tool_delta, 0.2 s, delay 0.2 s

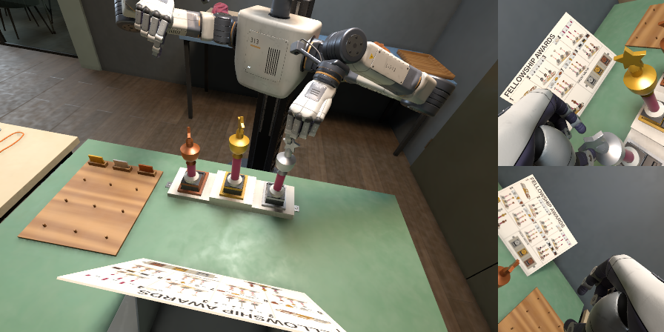R -205 245 640, -21 91 -35, 17 -31 -93, 22, tips 15 21 124, 15 73 126, 6 43 74, -10 40 66, -21 39 59. L 155 353 487, 0 100 0, 59 0 81, 12, tips 15 -27 125, 15 -65 125, 6 -43 75, -10 -40 66, -22 -39 60. Base. Camera 1417, 8 69 72, 99 -12 0

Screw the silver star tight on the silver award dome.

R499500501500500500501t500499500i500500500m500500500r500500500l500500500 L500498500500500389499t500499500i500501500m500499500l501500500 B500500500
